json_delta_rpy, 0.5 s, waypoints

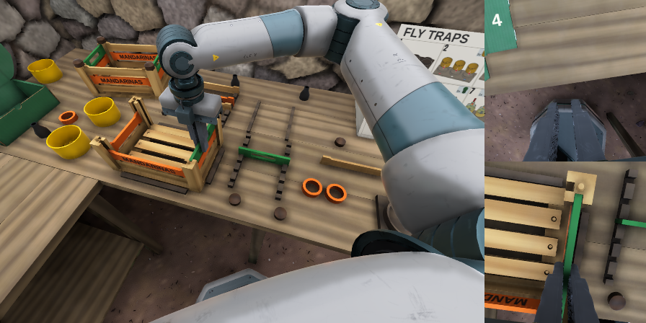R 514 -33 109, 0 0 -100, -57 -82 0, 7. L 382 438 218, 0 0 -100, 82 -57 0, 18. Base. Head -18 54. Camera 124 -21 558, 55 -19 -81, -32 -95 0

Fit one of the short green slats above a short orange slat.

{"right": {"position": {"x": 0.4, "y": -0.3, "z": -2.1}, "grip": 0.14}, "left": {"position": {"x": -0.2, "y": 0.1, "z": 0.0}, "rotation": {"roll": 0.1, "pitch": 0.0, "yaw": 0.0}}, "base": {"forward": -0.1, "left": 0.0, "turn_left": 0.0}}
